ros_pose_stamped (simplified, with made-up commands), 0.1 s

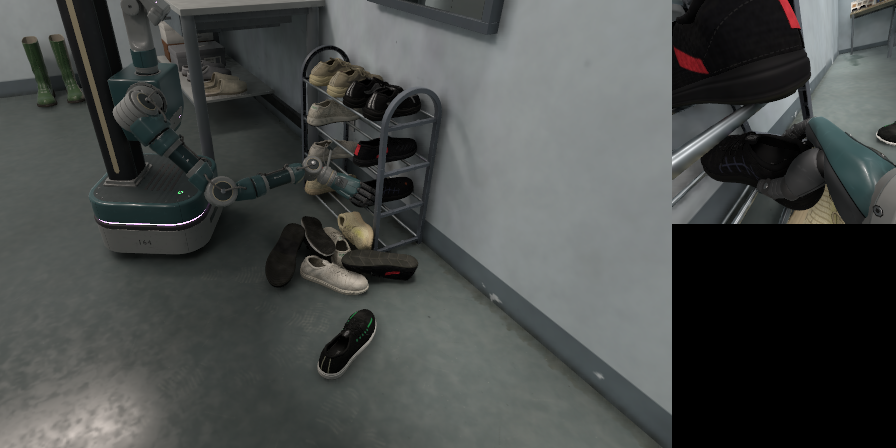R 781 -53 233, 69 40 -60, 60 -79 16, 67, tips 27 6 125, 22 90 128, 2 87 126, -17 84 124, -33 77 111. Base. Camera 678 -1459 1057, 0 82 -57, 100 2 2
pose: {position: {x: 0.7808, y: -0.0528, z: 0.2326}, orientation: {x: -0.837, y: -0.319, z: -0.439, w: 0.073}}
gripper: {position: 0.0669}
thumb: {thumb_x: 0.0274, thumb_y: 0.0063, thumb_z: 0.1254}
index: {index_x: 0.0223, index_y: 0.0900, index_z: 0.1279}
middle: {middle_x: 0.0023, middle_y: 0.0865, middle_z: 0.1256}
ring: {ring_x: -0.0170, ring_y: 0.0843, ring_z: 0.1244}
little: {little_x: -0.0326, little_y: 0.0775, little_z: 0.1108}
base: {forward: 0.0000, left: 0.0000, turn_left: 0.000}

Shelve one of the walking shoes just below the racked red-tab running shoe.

pose: {position: {x: 0.7813, y: -0.0530, z: 0.2325}, orientation: {x: -0.836, y: -0.318, z: -0.441, w: 0.074}}
gripper: {position: 0.0523}
thumb: {thumb_x: 0.0172, thumb_y: 0.0447, thumb_z: 0.1194}
index: {index_x: 0.0227, index_y: 0.0864, index_z: 0.1283}
middle: {middle_x: 0.0038, middle_y: 0.0721, middle_z: 0.1232}
ring: {ring_x: -0.0140, ring_y: 0.0693, ring_z: 0.1229}
little: {little_x: -0.0266, little_y: 0.0677, little_z: 0.1108}
base: {forward: 0.0000, left: 0.0001, turn_left: 0.000}
